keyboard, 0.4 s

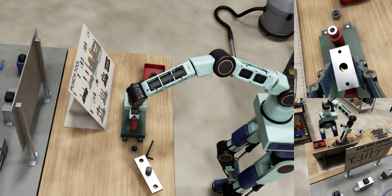R 59 1421 1084, 1 91 42, 100 0 -2, 43. Base. Camera 2410, 6 77 63, 100 -8 0

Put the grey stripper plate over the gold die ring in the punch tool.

> f10 w3 i1 x10
